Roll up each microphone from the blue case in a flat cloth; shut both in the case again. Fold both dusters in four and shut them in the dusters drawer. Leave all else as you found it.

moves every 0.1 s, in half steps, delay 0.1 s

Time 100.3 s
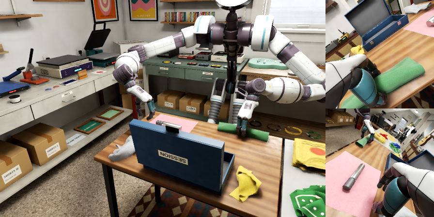C525 R475637521500600500584500446044t521526653i530590655m506590654e455578643 L607660512500600499550500586042t522475654i530414655m506413655e736618548

Lt502473494i500518496m500511497
hold
hold
hold
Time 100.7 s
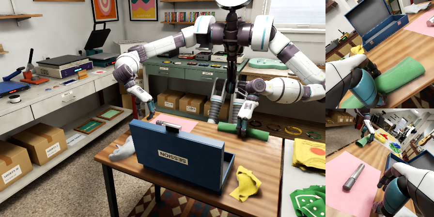C525 R475637521500600500584500446044t521526653i530590655m506590654e455578643 L607660512500600500550500586039t521475654i530416655m506415655e736618548

hold
hold
L500496500
hold
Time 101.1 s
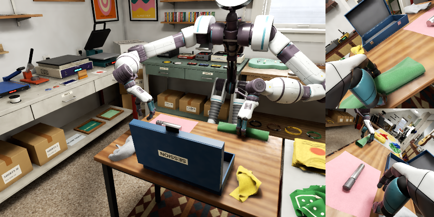C525 R475637521500600500584500446044t521526653i530590655m506590654e455578643 L607660512500600500550500586039t521475654i531416655m506415655e736618548

hold
hold
hold
hold
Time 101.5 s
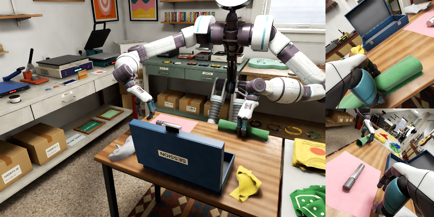C525 R475637521500600500584500446044t521526653i530590655m506590654e455578643 L607660512500600500550500586032t522470653i530418654m506417654e736618548

hold
L500496500
L500494500
L500490500
L499488498500498500500
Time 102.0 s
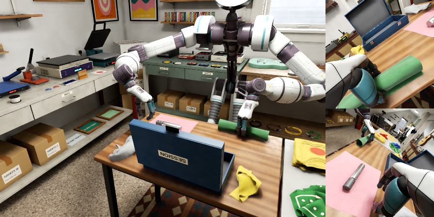C525 R475637521500600500584500446044t521526653i530590655m506590654e455578643 L607660512500600500550500586032t522470653i530418655m506417654e736618548

L499486498
L497484499
L496482497
L496482497
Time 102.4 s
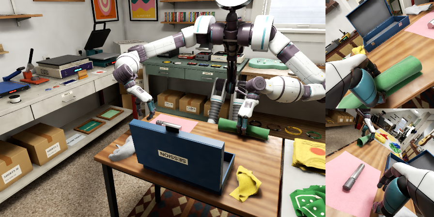C525 R475637521500600500584500446044t521526653i530590655m506590654e455578643 L607657512500600500549500587032t522470653i530418655m506417654e735618547

L498484496
L499486498502500499500
L499488498
hold
